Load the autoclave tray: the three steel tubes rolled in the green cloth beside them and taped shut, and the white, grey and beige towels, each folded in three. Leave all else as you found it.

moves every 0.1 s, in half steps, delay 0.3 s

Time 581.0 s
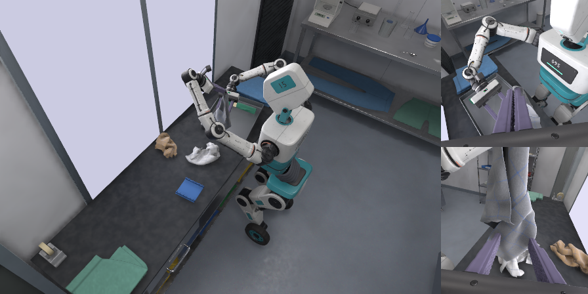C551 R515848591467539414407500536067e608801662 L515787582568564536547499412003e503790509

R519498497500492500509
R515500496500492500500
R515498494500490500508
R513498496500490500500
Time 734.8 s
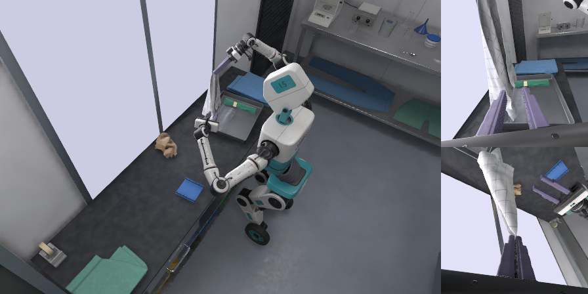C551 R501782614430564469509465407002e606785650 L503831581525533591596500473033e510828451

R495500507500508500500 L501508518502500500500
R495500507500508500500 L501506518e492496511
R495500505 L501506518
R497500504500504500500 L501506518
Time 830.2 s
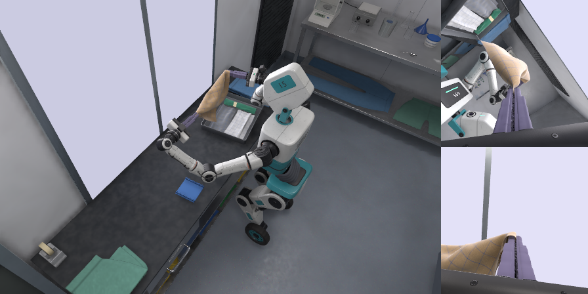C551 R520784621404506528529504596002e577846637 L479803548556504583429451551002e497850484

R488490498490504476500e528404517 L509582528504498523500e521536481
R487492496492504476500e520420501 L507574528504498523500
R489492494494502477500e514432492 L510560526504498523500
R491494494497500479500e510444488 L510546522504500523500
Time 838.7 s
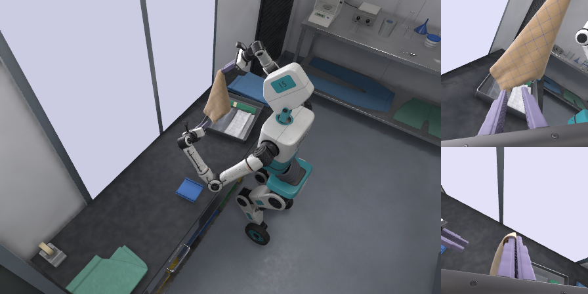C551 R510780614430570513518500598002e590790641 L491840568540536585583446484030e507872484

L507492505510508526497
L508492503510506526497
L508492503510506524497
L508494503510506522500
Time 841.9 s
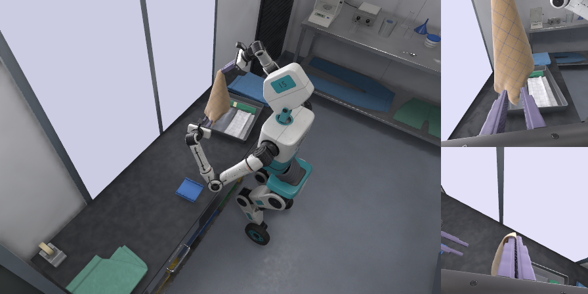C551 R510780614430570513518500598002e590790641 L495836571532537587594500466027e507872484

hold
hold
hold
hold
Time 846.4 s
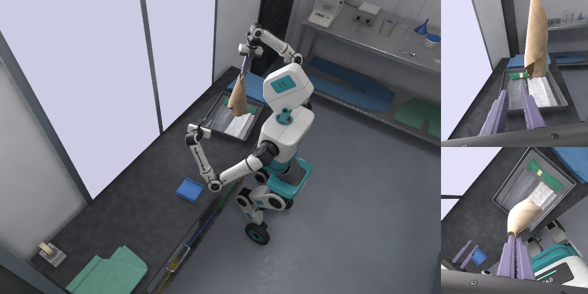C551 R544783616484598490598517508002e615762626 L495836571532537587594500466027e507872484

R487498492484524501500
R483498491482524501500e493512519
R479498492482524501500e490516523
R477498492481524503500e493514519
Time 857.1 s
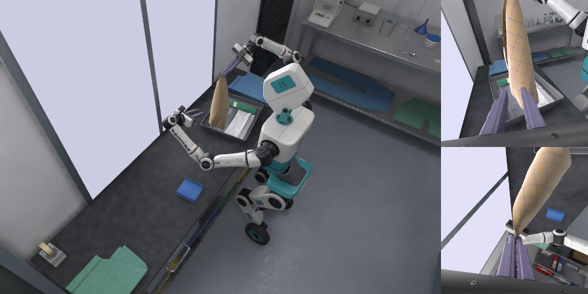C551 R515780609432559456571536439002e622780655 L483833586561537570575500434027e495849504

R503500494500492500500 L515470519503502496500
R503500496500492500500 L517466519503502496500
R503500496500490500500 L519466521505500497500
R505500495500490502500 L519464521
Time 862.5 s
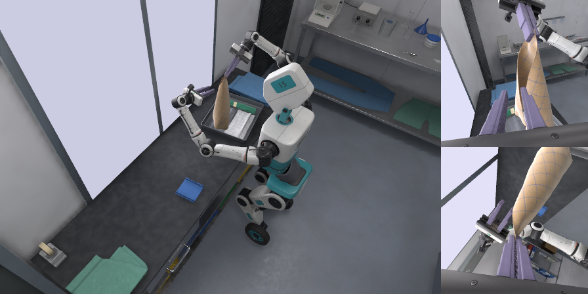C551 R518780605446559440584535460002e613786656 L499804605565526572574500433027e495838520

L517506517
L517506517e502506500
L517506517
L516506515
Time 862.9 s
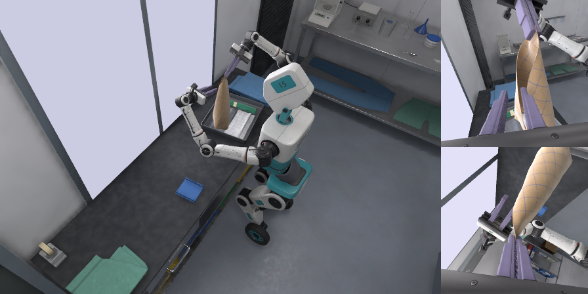C551 R518780605446559440584535460002e613786656 L503806609565526572574500433027e496841522

L515506517
L515506517
L516506515
L514506515
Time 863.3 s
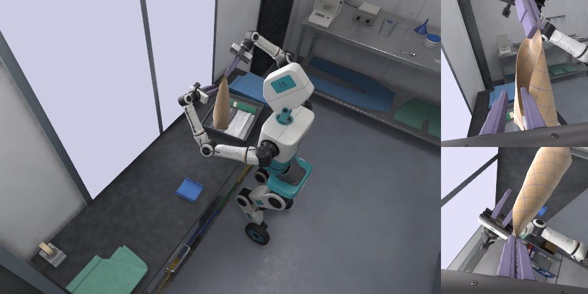C551 R518780605446559440584536460002e613786656 L507807613565526571574500433027e497842523

L512504514
L510504512
L510504510
L509504508
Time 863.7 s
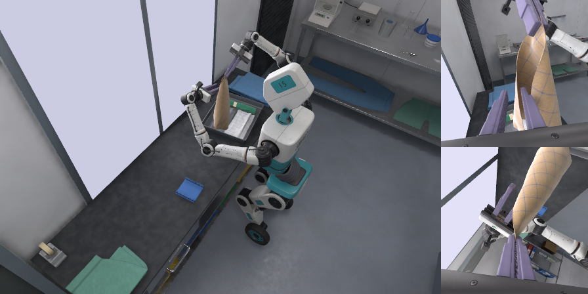C551 R518780605446559440584535460002e613786656 L510808616565526571574500433027e497844525

L505502507
hold
hold
hold
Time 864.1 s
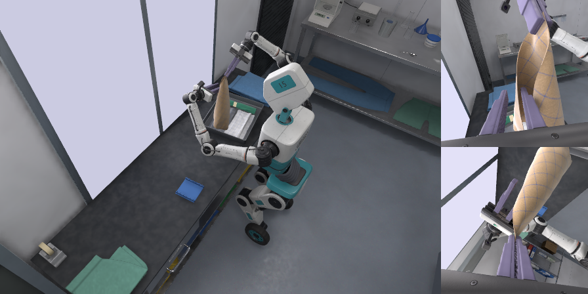C551 R518780605446559440584535460002e613786656 L512809618565526572574500433027e498845526

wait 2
L500506500
L498512500
L496516499
L496518497
L494520497
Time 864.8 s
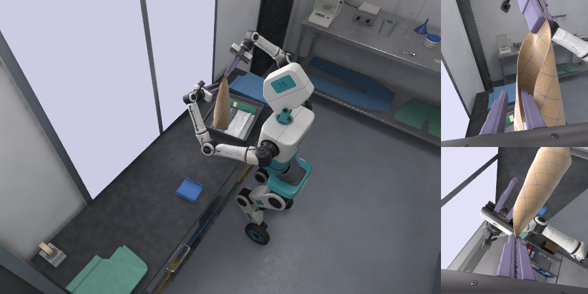C551 R518780605446559440584536460002e613786656 L512810619565526571574500433027e498845526

L494522499
L494524499
L494524497
L494522497
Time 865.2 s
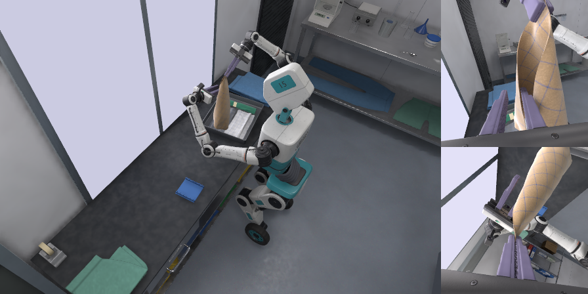C551 R518780605446559439584536460002e613786656 L511814619565526572574500433027e498848525

L496520497
L496520497
L495520495
L495520495500498500500
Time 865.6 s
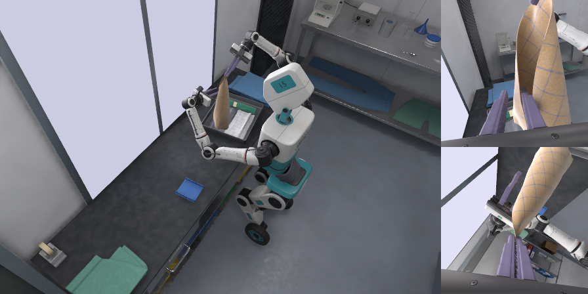C551 R518780605446559440584535460002e613786656 L510819618565525572574500433027e499851524

L495522495
L494522497500498502500
L494520497500498502500
L495522495498498500500
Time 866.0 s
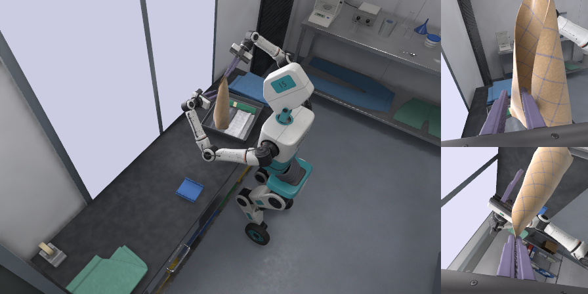C551 R518780605446559439584535460002e613786656 L509823617565526572574500433027e499854522

L495522495498498500500
L495518495500496502500
L495518495
L496516497500498500500
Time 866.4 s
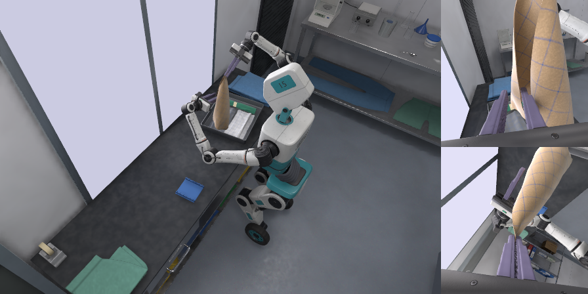C551 R518780605446559439584535460002e613786656 L508828616563526573575500434027e500857520

L496514497
L496512497498498500500
L498508498
hold
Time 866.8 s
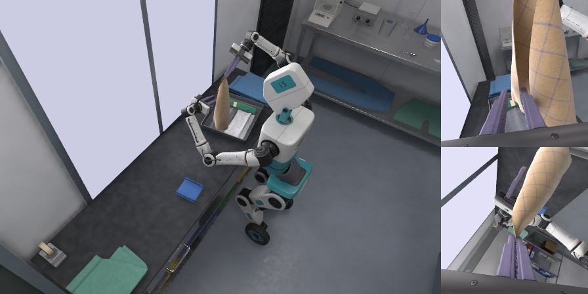C551 R518780605446559440584535460002e613786656 L507832615562527574577500436027e500860517

L500502500
hold
hold
hold
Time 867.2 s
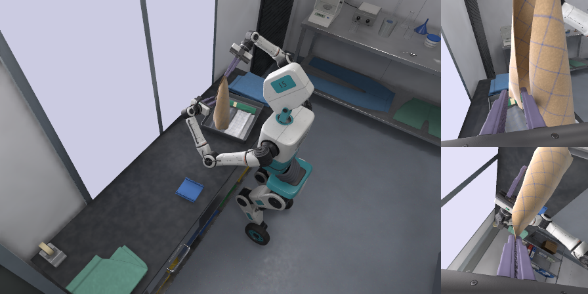C551 R518780605446559440584535460002e613786656 L506834615561527574577500437027e501861516

hold
L498502500
L498504500
L498508498
L498508498
L500506498
L500504500
hold
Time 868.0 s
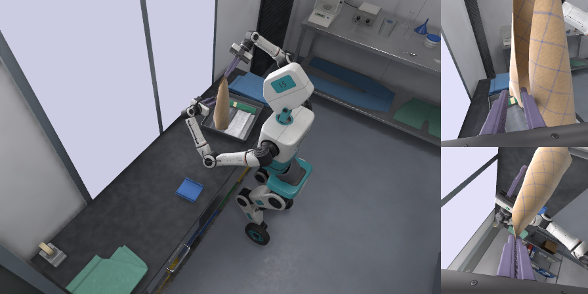C551 R518780605446559440584535460002e613786656 L506835615561527574577500437027e501861516

hold
L500500500500500500494
L500500498
hold
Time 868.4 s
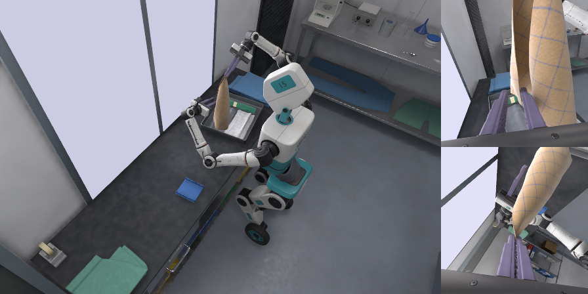C551 R518780605446559440584535460002e613786656 L506836615561527574577500437027e501862516

hold
hold
hold
L502500500500500500494
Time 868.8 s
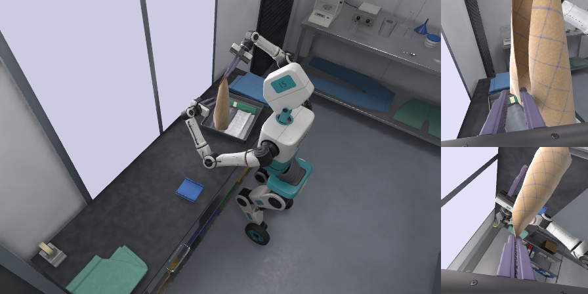C551 R518780605446559440584535460002e613786656 L506836614561527575578500437021e501862516

L502500498
L503500496500500500495
L505500497
L505500497500500500497
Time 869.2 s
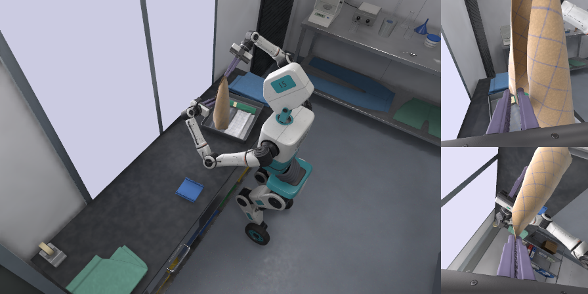C551 R518780605446559440584535460002e613786656 L506836614561527575577500437015e501862516

L505500497
L505500497
hold
hold
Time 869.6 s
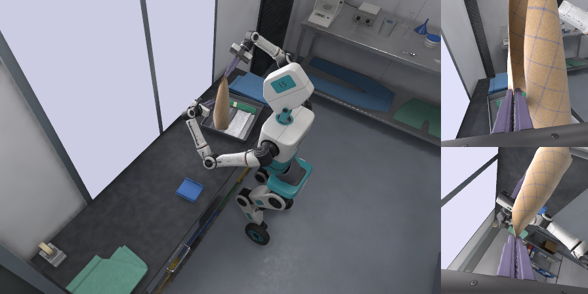C551 R518780605446559439584535460002e613786656 L507836614561527575578500437005e501862515

L500500500500500500495
hold
hold
L500500498
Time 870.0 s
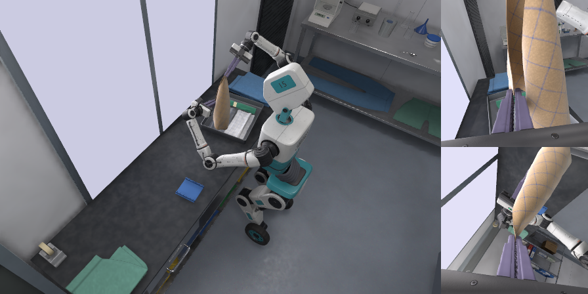C551 R518780605446559440584535460002e613786656 L508836613561527575578500437005e501863514

hold
hold
hold
hold
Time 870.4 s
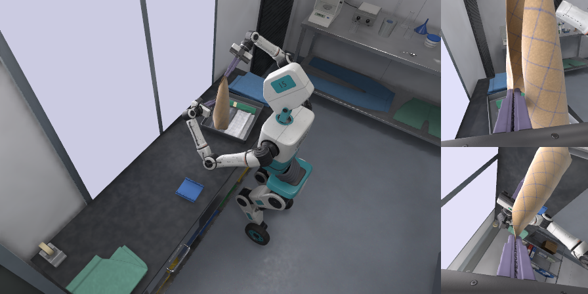C551 R518780605446559440584535460002e613786656 L508836613561527575578500437002e501863514

hold
hold
hold
hold
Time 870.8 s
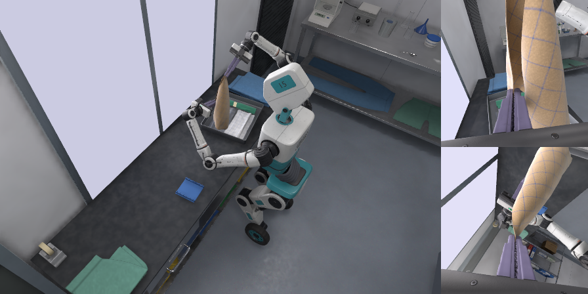C551 R518780605446559440584535460002e613786656 L508836613561527575578500437002e501863514

hold
hold
hold
hold
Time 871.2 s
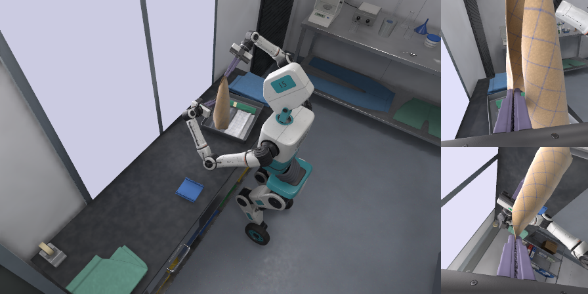C551 R518780605446559440584535460002e613786656 L508836613561527575578500437002e501863514

hold
hold
hold
hold
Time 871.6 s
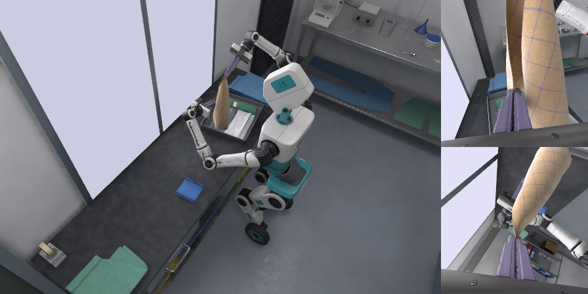C551 R518780605446559440584535460002e613786656 L508836613561527575578500437002e501863514

R500500500502498500500
R502500502506494503500 L498498500500500502500
R501502504513492506500 L498496500498500502500
R503504507517490509500 L496496497495498503500
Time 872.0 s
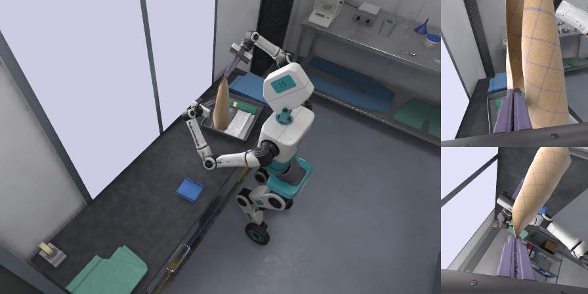C551 R518780605447559440584536460002e613786656 L508836613561527575578500437002e501863514

R503504507520488512500 L495496495495498503500
R503504507522486514500 L495494495495498503500
R503506509524484512500 L494494497495498503500
R502506511526482513500 L494494497495498505500
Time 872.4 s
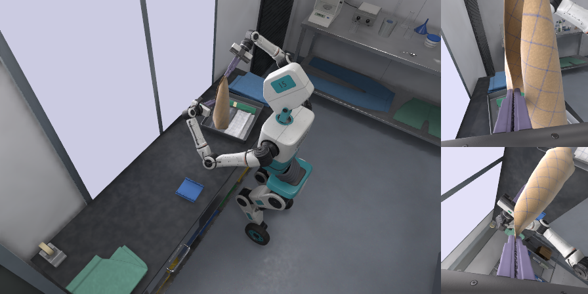C551 R518780606447562442585544469002e612786655 L507835613560530574578500437002e501862514

R503504509528482515500 L495494495495498505500
R503504509528482517500 L495492495495498503500
R504504511528482515500 L495492495493498503500
R504506513528482515500 L492492497493496505500
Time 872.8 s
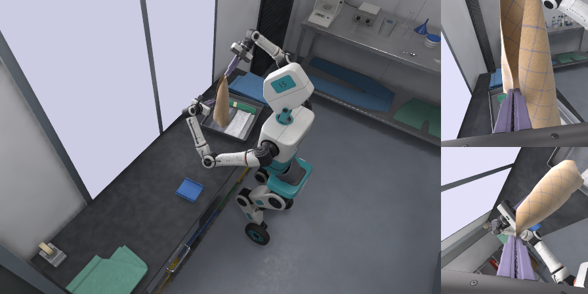C551 R519781608447566447583555487002e611785654 L506834612558534574579500438002e499859514

R502506513530480515500 L492492497493496505500
R502504513528480513500e505492495 L494492497495498505500
R504504513526480513500 L494492497493498505500
R504506513527480511500 L495492495493496507500
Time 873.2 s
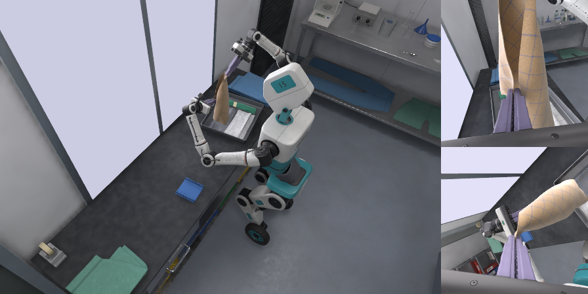C551 R519783611446570454574566513002e612784654 L504832611555540574580499440002e498855514

R504506515527480511500 L496490497493496507500
R504504513525480508500 L496490499495496507500
R506506515523482508500 L494490499495496507500
R505506517525480508500 L494488497494494509500e493476495
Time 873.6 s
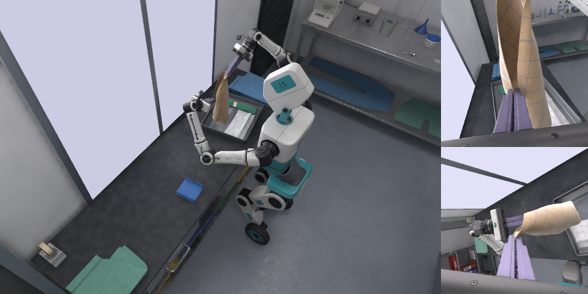C551 R520784614445574461564567538002e612783653 L503830610552546572581500442002e497851514

R505506519525478506500 L494488499494494509500e493476493
R505506519528478505500 L494486499496494511500
R505506521528480505500 L492486499496492513500
R506506523527478507500 L492484499495492515500
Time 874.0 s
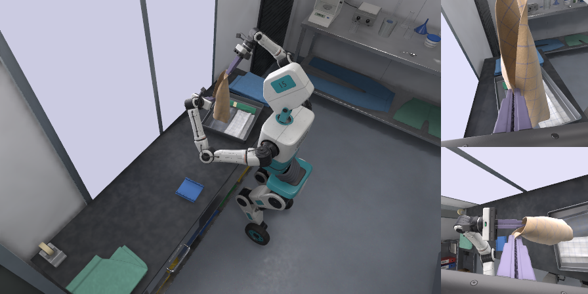C551 R521785617446577466552562559002e612783653 L502828610546552572583502445002e495847514

R506504525527478507500 L494484501497492516500
R505506527526478504500 L492484501497492516500
R506506525526476502500 L492484499495492515500
R506508525526476502500 L492484499495492515500
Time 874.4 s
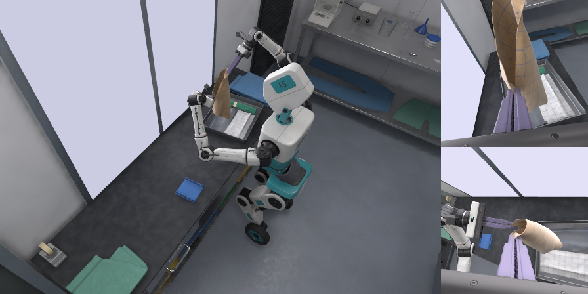C551 R522786622447581474537550578002e612783652 L501824609536559572586509449002e494841514

R505506527526476504500 L494484499495492517500
R505506529526476502500e508498499 L494484499495492517500
R505508527524476502500 L494484501493490515500
R505506527522476502500 L494484499494492513500
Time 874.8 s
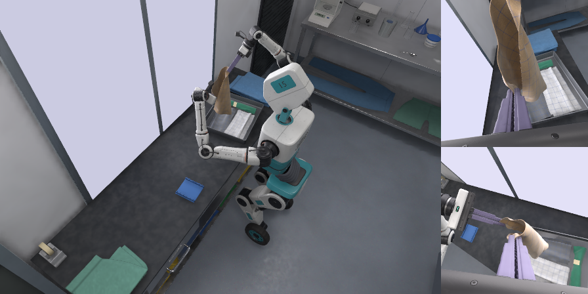C551 R523787628449583480521534592002e611783652 L499821609525565572587518454002e494836514

R507506530520476501500 L494484499494492513500
R505508527518476501500 L494486499492492511500
R505508527516476499500 L496488499490494509500
R505508527516476499500 L496488499490494509500
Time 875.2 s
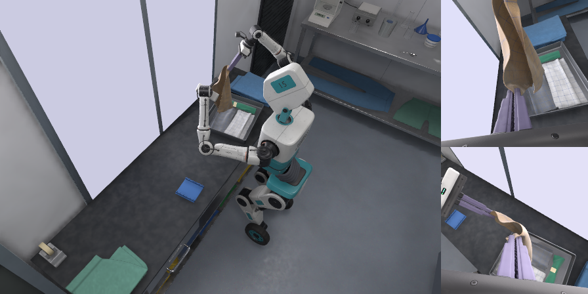C551 R524789634450585486502518598002e612783652 L498817609513570570587526458002e494830515

R505510527516474499500 L498488502490492509500
R505510531517474497500 L501486504488492508500
R506512534517474497500 L503488507486494508500e511454518
R504514535519472497500 L503488507486494508500e512450512
